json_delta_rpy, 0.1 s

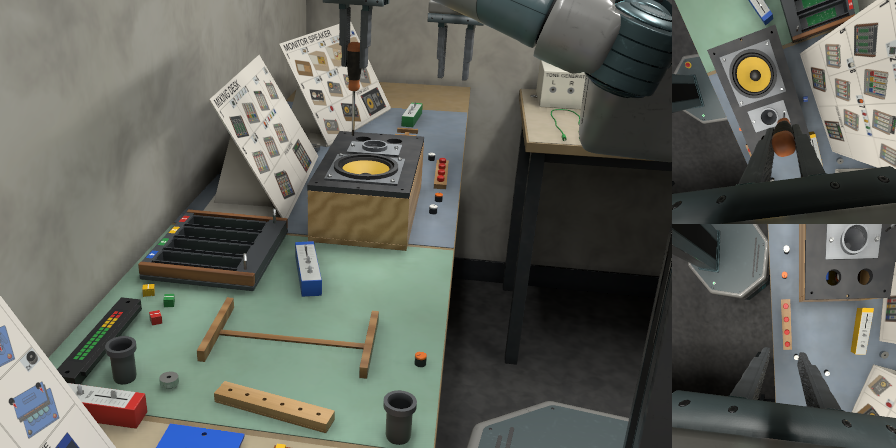R 444 -382 1032, 0 0 -100, 100 0 0, 46. L 605 -134 1099, 0 0 -100, 100 -1 0, 29. Base. Camera 97 1354 1451, 31 -85 -42, -94 -35 1

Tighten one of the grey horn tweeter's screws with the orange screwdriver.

{"left": {"position": {"x": 0.2, "y": 0.0, "z": 0.4}, "rotation": {"roll": 0.0, "pitch": 0.0, "yaw": 11.5}, "grip": 0.00}}
